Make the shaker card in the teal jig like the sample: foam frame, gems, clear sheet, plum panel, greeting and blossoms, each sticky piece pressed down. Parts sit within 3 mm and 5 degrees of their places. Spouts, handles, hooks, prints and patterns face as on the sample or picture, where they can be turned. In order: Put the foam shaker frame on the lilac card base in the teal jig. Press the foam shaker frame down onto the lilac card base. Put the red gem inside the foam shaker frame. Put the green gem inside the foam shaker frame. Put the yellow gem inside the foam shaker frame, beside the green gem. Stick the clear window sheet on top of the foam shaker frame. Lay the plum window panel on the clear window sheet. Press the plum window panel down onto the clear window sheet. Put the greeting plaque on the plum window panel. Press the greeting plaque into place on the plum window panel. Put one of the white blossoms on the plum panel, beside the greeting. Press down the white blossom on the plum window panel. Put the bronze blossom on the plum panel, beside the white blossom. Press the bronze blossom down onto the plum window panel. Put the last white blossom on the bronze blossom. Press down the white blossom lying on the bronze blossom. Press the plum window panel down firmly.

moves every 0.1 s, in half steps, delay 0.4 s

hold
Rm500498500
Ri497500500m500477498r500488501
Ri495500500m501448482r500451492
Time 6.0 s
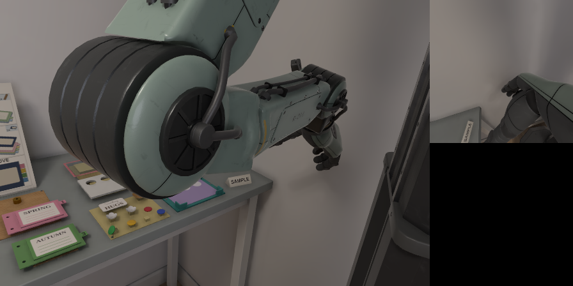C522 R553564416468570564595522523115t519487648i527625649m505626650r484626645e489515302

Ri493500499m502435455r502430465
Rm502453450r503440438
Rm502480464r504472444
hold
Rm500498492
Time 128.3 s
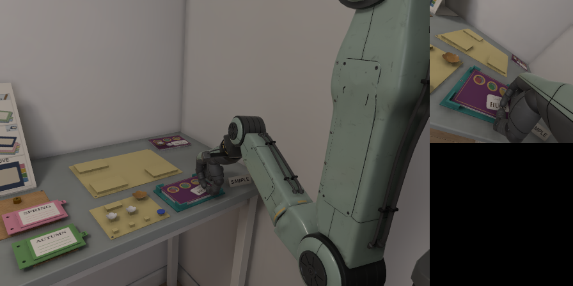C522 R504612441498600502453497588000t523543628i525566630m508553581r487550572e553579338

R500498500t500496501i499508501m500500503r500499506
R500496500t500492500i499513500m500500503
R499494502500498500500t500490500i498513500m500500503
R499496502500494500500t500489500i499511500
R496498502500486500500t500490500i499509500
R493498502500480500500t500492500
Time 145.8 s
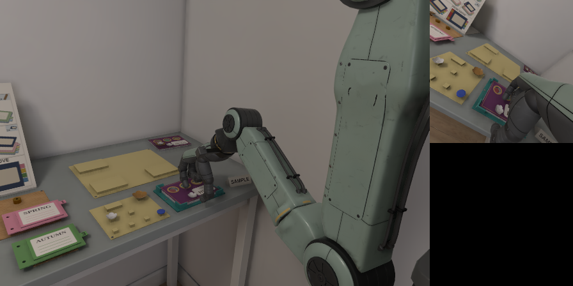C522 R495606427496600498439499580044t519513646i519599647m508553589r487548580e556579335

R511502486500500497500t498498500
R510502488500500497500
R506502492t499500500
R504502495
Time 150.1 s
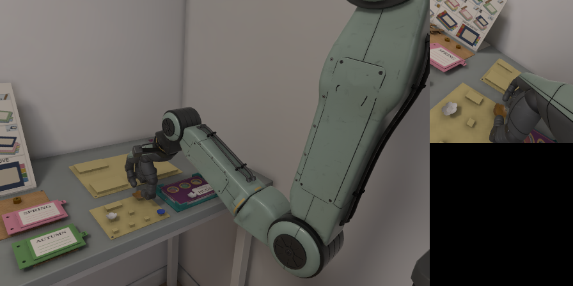C522 R457609427491600495437498577023t522527628i522586630m508553590r487549579e544579352

R500506500
R500512500
R500512500
R500508500
R500504500
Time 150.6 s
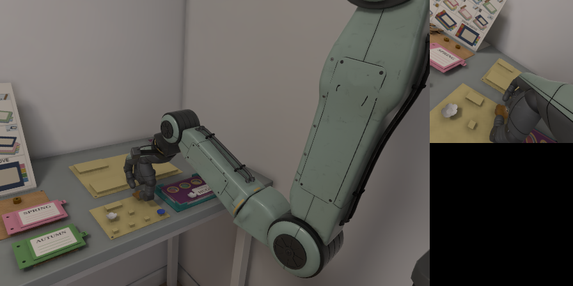C522 R457610427491599495437498577023t522527628i522586630m508553590r487549579e544579352

hold
hold
Rt500503500i500497500
Rt500505500i500495500
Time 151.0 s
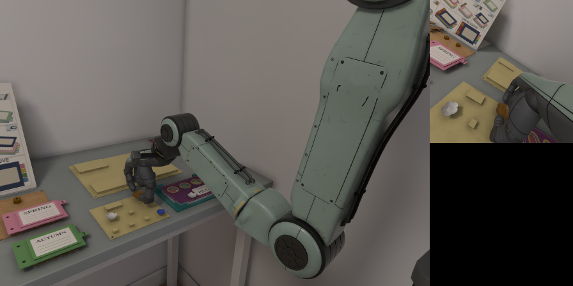C522 R457612427491599495437498577023t522527628i522586630m508553590r487549579e545579352

hold
Ri500495500
Ri500495500
Rt500501500
Rt500502500i500495500
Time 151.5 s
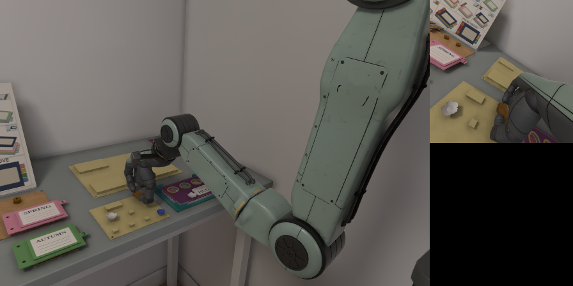C522 R457612427491599495437498577017t522531628i523582630m508553590r487549579e545579352

Rt500503500i500495500
Rt501500500i500499500
Rt501502499i501498498m500500498r500500498
Rm500499496r500500496
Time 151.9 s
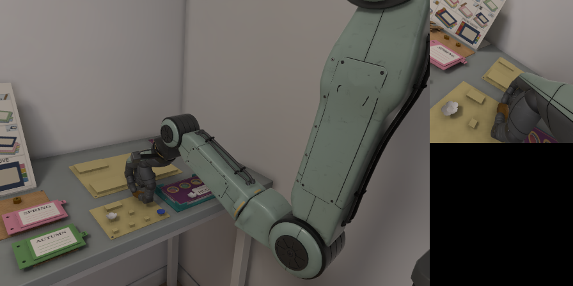C522 R457612427491599495437498577013t522532629i523577631m508553590r487549579e545579351

Rt500504499i501496499
Ri500496499m500500496r500500497
Rm500500496r500500497
hold
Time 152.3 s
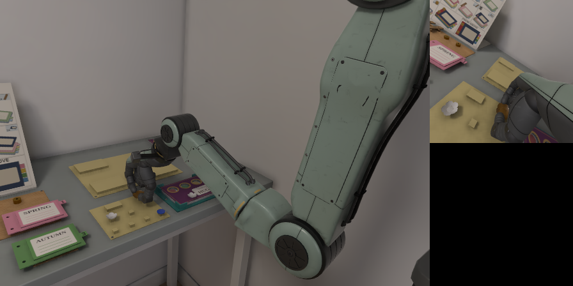C522 R457612427491599495437498577012t523533629i524577630m508553588r487549578e545579352

R503492503m500500497r500501497
R509478502
R524472502499502502500
R547478505496502502500
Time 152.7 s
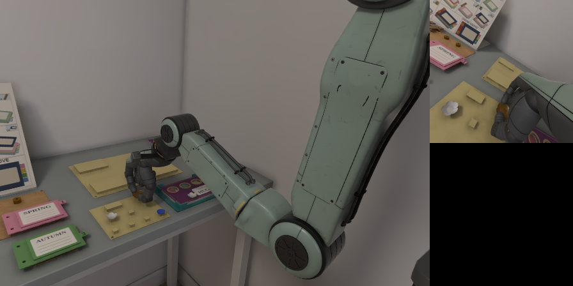C522 R457612427491599495437498577012t523534629i523577631m508552583r487549574e545579352

R566488508494500501500
R579496508494500501500
R578500509494500501500
R569502507494500501500
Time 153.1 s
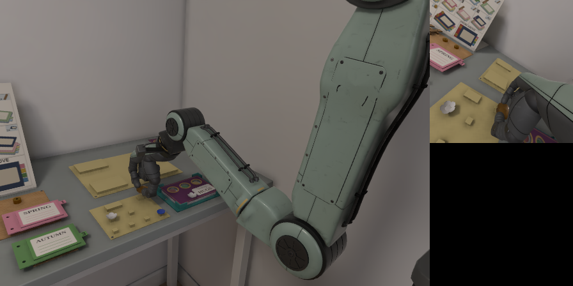C522 R463607427490599494437498578012t523534629i523577631m508552581r487550572e546580350

R550508505
R529516503498500499500
R512516502
R504510501
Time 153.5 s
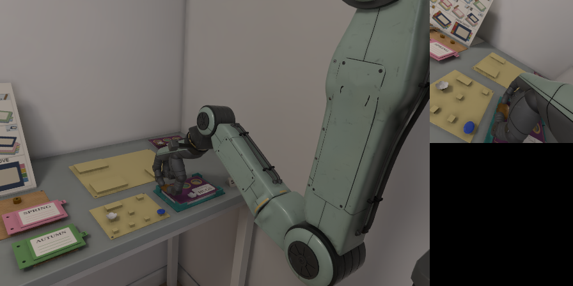C522 R479607429489599490437501578012t523534629i523577631m508552581r487550572e551580345

hold
hold
hold
R499504502497500497500
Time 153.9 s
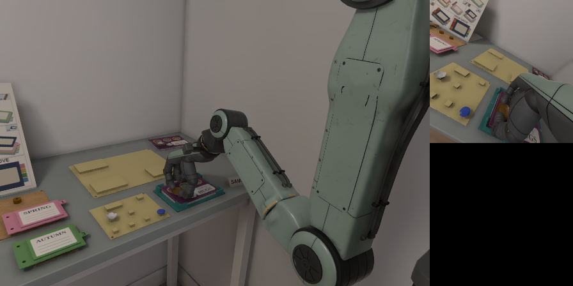C522 R483609429489599489437501578012t523534629i523577631m508552581r487550572e552580343

R499510502495500496500
R500510500
R500506500497500500500
hold
hold
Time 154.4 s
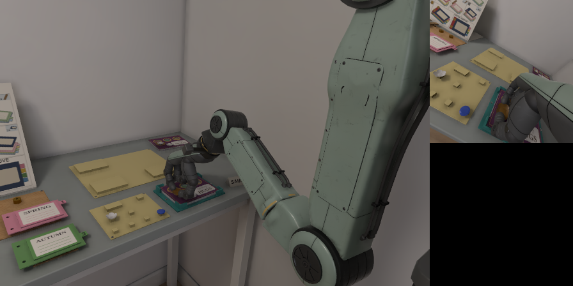C522 R483610429490599488437503578012t523534629i523577631m508552581r487550572e551580344

Rt499502499i501497499m500501499
Rt499501500i500499500m500500499
Rt500499500i500501500m500499500
Rm500499501
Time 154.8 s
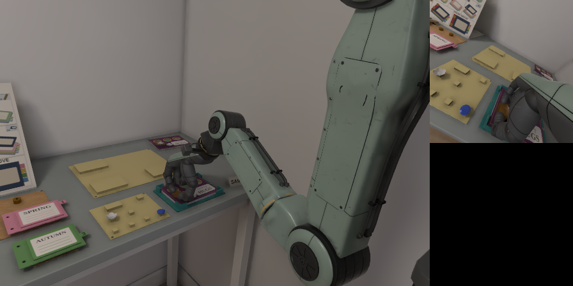C522 R483611429490599486437505578012t523534629i523577631m508552581r487550572e551580345

Rt501498500i500502500
Rt500497500i499504500m500500503r500499503
Rt500496500i499506500m500500506r500499505
Rt500498499m500501506r500499506
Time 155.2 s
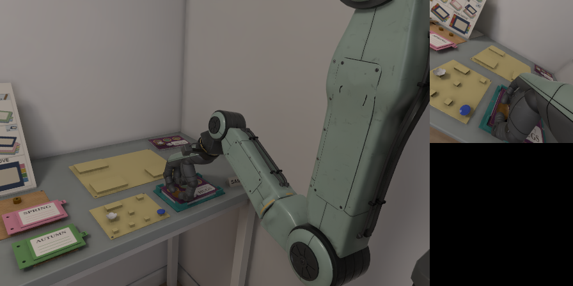C522 R483611429490599486437505578012t522533629i523577631m508552580r487550572e551580345

Ri500502499m500501505r500499505
hold
Rm500500502
hold
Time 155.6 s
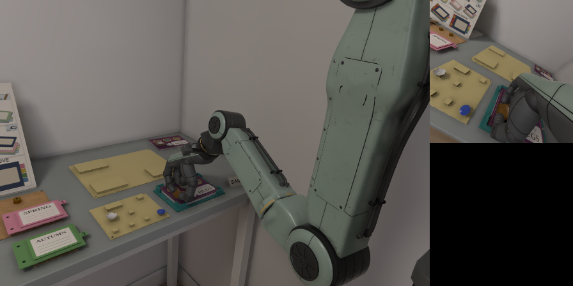C522 R483611429490599486437505578018t523529629i523582631m508552585r487549575e551580345

hold
R500486500t499496500i499504500
R501474498t499493501i499507501
R505474497503498497500t496490507i498510506
R512480492504492495500t495490513i497510512
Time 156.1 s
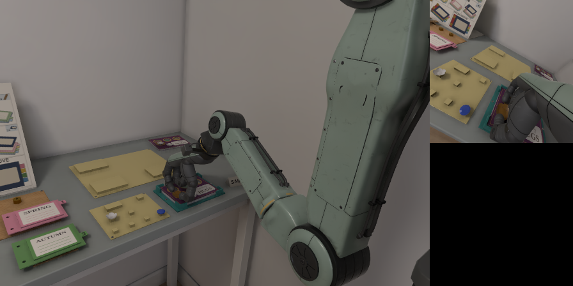C522 R483611429490599486437505578019t523529628i523583630m508552589r487548579e551580345

R521484484508486494500t498490516i498511516
R529490477511482493500t500493512i499504512
R532494474512480492500t503496507
R530498476512482492500i500501503
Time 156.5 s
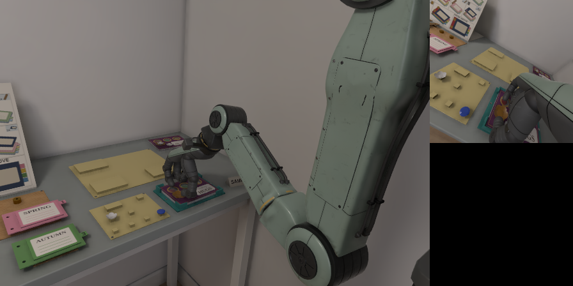C522 R484607429492599488436504577032t520521633i521592634m508552589r487548579e551580345

R524502481508486494500
R516504487504490495500t500499501
R508506494t500498500
R503508500t498499500
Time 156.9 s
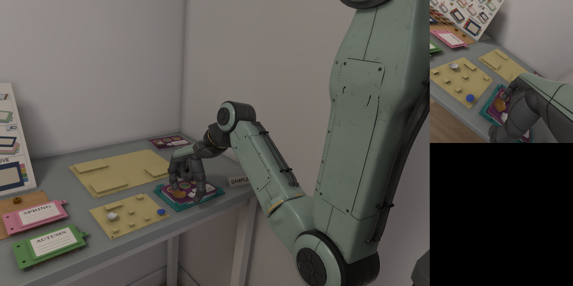C522 R491605424499600495426502568045t520512648i519599649m508552589r487548579e554579338

R500510500500500500500
R500510500t499500500
R500508500
R500510500
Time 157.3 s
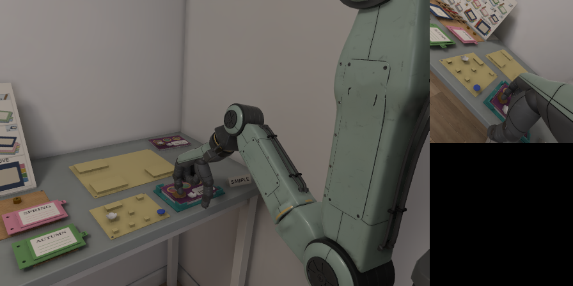C522 R494606422501600499423502563047t521511649i519601650m508552589r487548579e555579336

Ri500501499
hold
hold
hold
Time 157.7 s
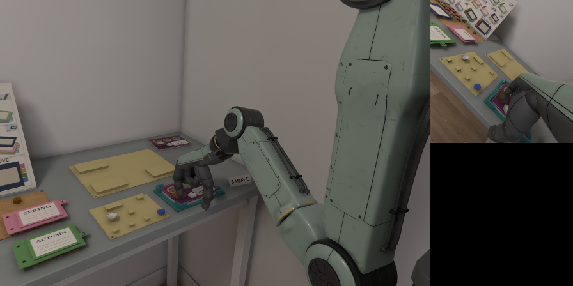C522 R494607422501600499422501563047t519511649i519601650m508552589r487548579e556579335

R491504495500502497500t500500499i500499497
R479502491498506499500t500504494i500495491
R463500482498508499500t501509486i502492486
R449498477500508500500t502511482i502491485
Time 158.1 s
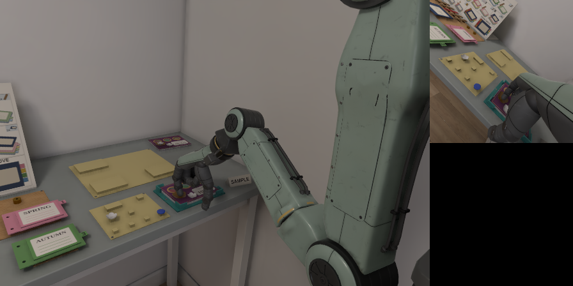C522 R494607422500600500422501563047t519511649i519601649m508552589r487548579e556579335

R436500471502510501500t502509486i502491490
R424500466502510501500t502508493i502491496
R420500465502510501500t501507498i502490499
R420500465500510503500t501508499i501494499
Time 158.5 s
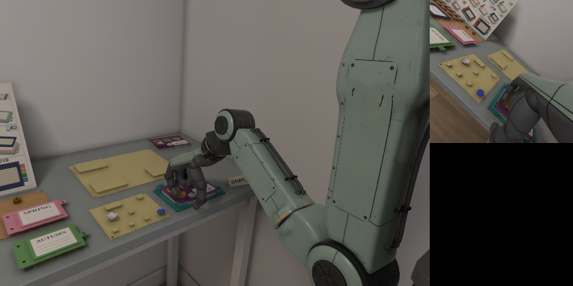C522 R486607419501600499426501567033t521520636i521592635m508552589r487548579e557579336

R420500465500510503500t500506500i500496500
R421498467502512504500t500502500
R427500466502510501500i500499500
R434500470502508501500t500499500
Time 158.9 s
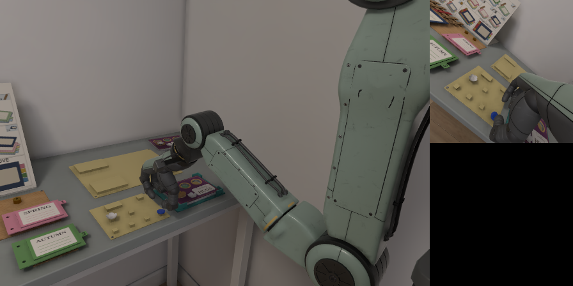C522 R469607411501600500432500573018t522529629i523580631m508552589r487548579e556579342

R447500477500508503500t500500499i500497499m500500499
R460502483500506503500t500501500i500501500m499500500
R478506489499504502500t500502500i500501500
R493510496i500501500m500500501
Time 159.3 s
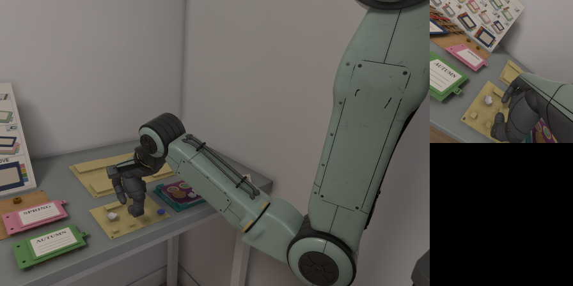C522 R453607404500600502438498578015t522532629i523579630m508552589r487548579e548580347

R500510500t500501500
hold
R500500500
hold
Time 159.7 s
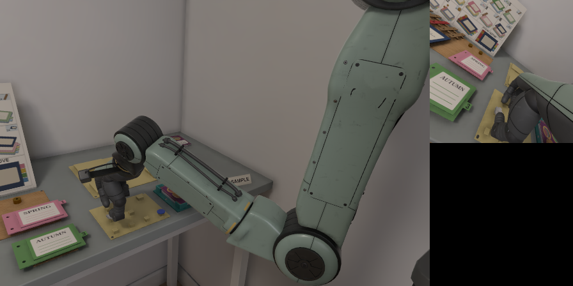C522 R447609401499600502441498581013t522533629i523579630m508552589r487548579e545580349

hold
R500508500
R500514500
R500514500502502501500
R500510500
R500506500500500500500
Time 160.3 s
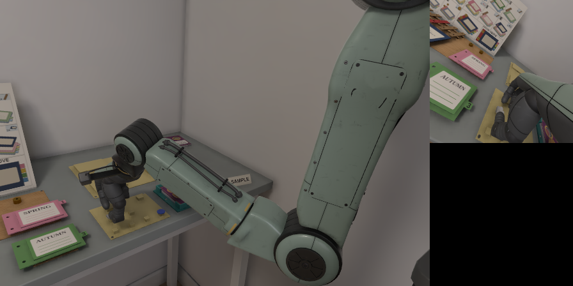C522 R447609401499600502441498580013t522534629i523579630m508552590r487548579e545580348

hold
hold
Rt500501500i500499500
Rt500505500i501495500
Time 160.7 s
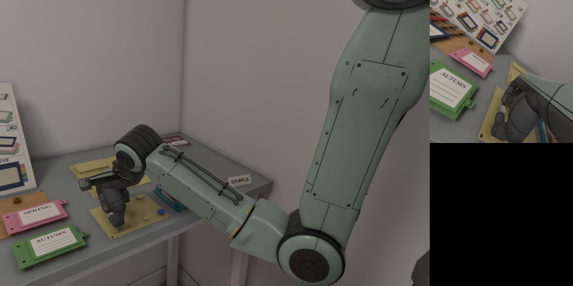C522 R447612401498600502441497581013t522534629i523579630m508552590r487548579e546580348

hold
Ri501495500
Ri500495500
Rt500496500
Ri500495500
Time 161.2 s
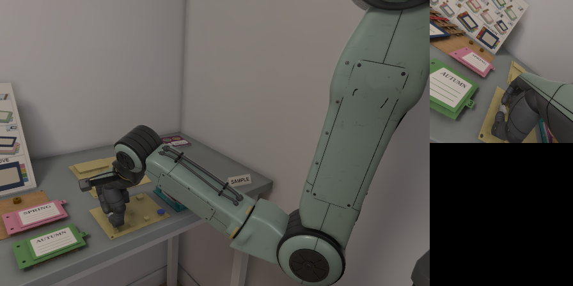C522 R447612401498600502441497581008t522537629i524575630m508552590r487548579e546580348

Rt500500499i500499499m500500499
Ri500499499m500500497r500501497
Rm500499496r500500497
Rm500500496r500500496
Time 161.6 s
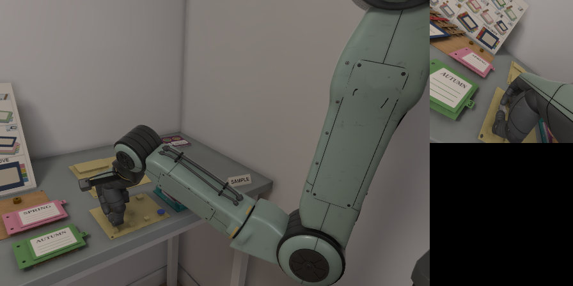C522 R447612402498600502441497581008t522535629i524572631m508552590r487548579e546580348

Rm500500496r500501497
hold
hold
Rm500500499r500500499
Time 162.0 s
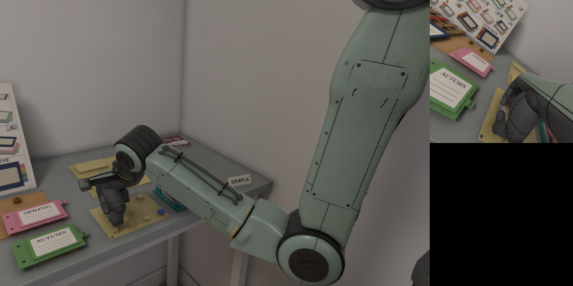C522 R447612402498600502441497581005t522537628i524572630m508552586r487548576e546580348

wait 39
R503498500
R504486501
R509472508t500502500i500498500
R525474520499500502500
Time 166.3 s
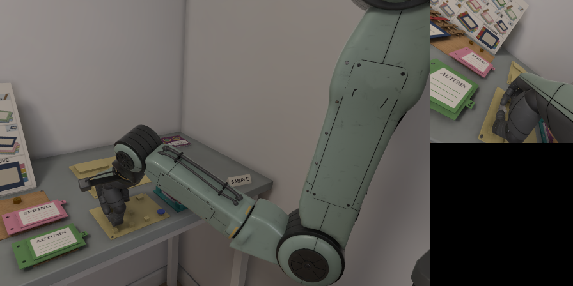C522 R447612402499600502441497581005t522538628i524572630m508552583r487549573e546580348

R542482534497498503500
R555492543496498505500t500502499i500497499
R566498549496500505500t500503499
R572500554496500505500
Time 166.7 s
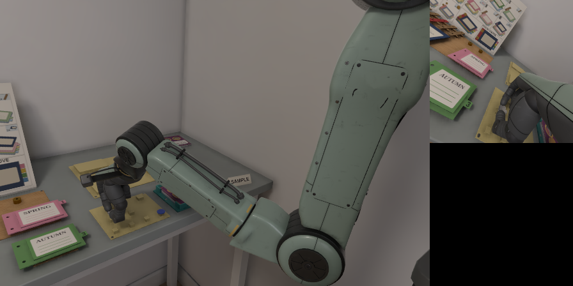C522 R448608403498600502441497581005t522538628i524571631m508552583r487549573e547580348

R575500556498498506500
R574500558498498506500
R574500558497500503500
R565500550497500503500
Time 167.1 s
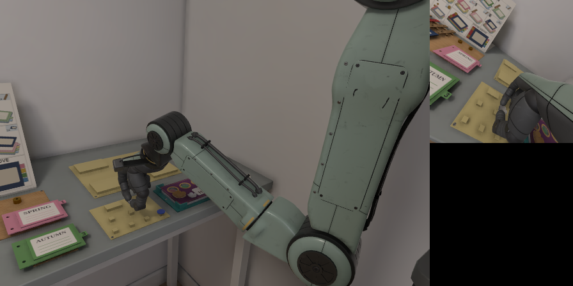C522 R461607412495600499440498580005t522538629i524571631m508552583r487549573e553580344

R551502539497500503500
R532508524499500502500
R517516511
R506514505
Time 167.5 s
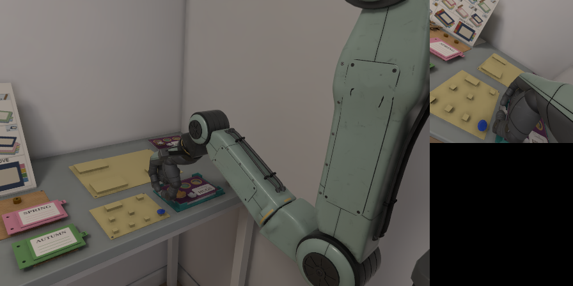C522 R477607425490599496440497580005t522538629i524571631m508552583r487549573e554580341

R502506501
R500500500500500500500
hold
hold
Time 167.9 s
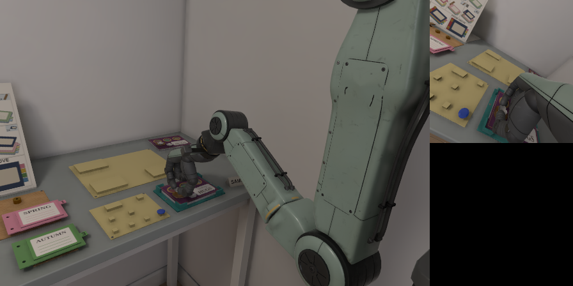C522 R484609430489599495439497579005t522538629i524571631m508552583r487549573e553579341

R498504499501500496500
R497510500504498493500
R499510502504498493500
R500508500
R500504500501500498500
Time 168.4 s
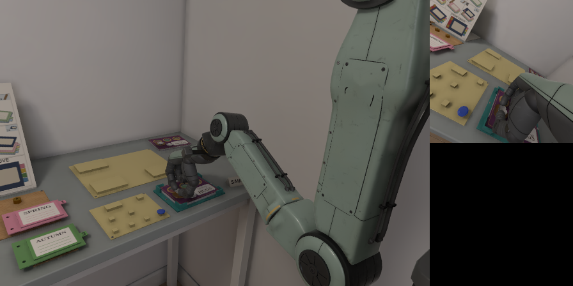C522 R484609430490599495439498579005t522538629i524571631m508552583r487549573e553580341

hold
R500502500
hold
Rt500502499
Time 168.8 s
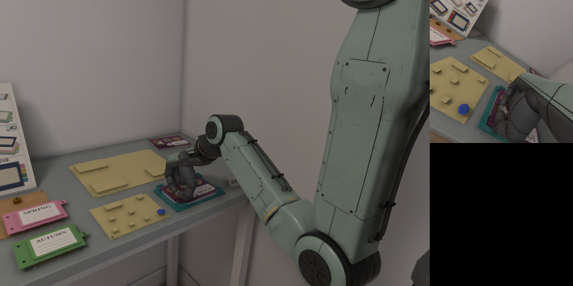C522 R484611430493600497438498579005t522538629i524571631m508552583r487549573e553579341

Rt500501500i500499500
Rt500499500i500501500
hold
Rt500499500
Rt500498500i500502500
Rt500496500i499504500
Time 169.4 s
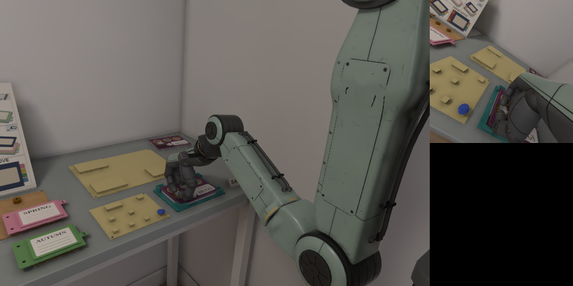C522 R484611430493600497438498579005t522538629i524571631m508552583r487549573e553580341

Rt500495501i499505501
Rt500495501i499505501
Ri499504501
Rt500497500
